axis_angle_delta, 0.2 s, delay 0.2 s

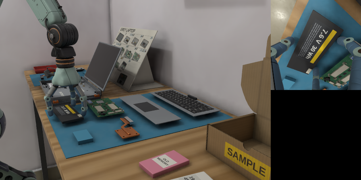R 263 -300 26, -1 1 -100, 100 7 -1, 108, tips 0 -62 147, 54 31 147, -53 31 147. Base. Camera 99 -1183 345, 41 87 -28, 90 -43 -2

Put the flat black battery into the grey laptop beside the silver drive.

position: 0.0 0.1 -0.2; gripper: 10.1; thumb: 0.0 0.6 0.0; index: -0.4 -0.2 0.0; middle: 0.4 -0.2 0.0
base: 0.0 0.0 0.0
